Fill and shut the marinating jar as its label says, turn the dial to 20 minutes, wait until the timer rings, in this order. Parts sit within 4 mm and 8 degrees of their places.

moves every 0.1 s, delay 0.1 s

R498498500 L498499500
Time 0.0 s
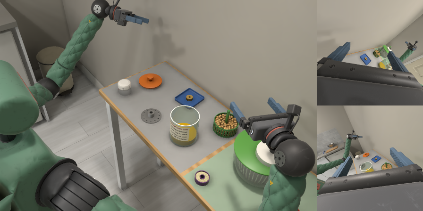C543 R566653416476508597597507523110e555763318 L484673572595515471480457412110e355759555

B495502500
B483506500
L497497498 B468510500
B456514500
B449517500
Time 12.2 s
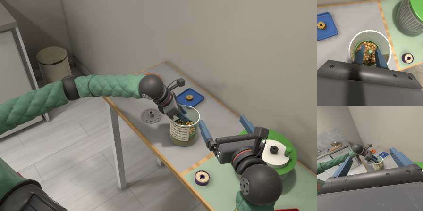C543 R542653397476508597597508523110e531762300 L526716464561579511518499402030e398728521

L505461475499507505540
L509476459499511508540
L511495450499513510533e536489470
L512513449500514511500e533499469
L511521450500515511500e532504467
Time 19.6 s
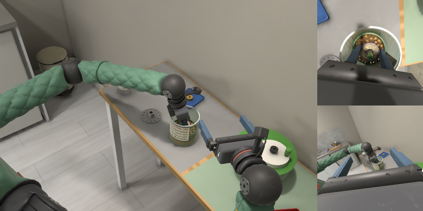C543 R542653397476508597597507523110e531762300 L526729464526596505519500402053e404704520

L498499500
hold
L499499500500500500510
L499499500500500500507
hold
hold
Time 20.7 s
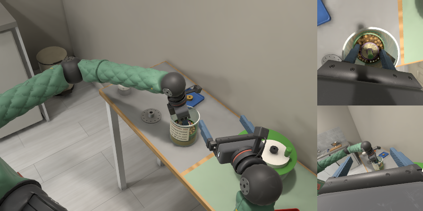C543 R542653397476508597597508523110e531762300 L526726464526596505519500402060e404703520

L494450502500500499500
L489450507500498498496
L477465519501495496500
L466486529502493494500
L460508533502492492500
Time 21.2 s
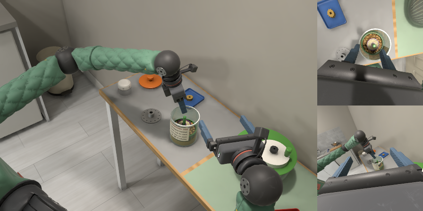C543 R542653397476508597597508524110e531762300 L520706469529595507524500403060e400691522

L461520532502492493500e459525527
L463528530502492494500
L464530530502492494500
L465528528502493494500
L467528526502494494500
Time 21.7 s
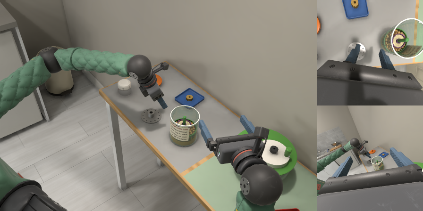C543 R542653397476508597597508523110e532763300 L501718485540590516537500407056e377701537

L475525519502495496500
L483522514502496497500
L491516507
L495510503
L497504501
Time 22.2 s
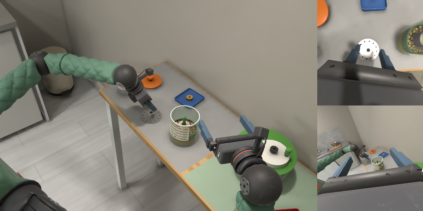C543 R542653397476508597597508523110e532763300 L492729493544587521543500410056e362711543

L498501500
hold
hold
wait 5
L500506499
L500514499
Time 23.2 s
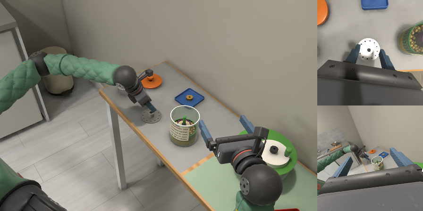C543 R542653397476508597597508523110e532763300 L491731493543588521543500410056e361711543

L500523500499499500500
L500526501
L499522500
L499514499
L499504499
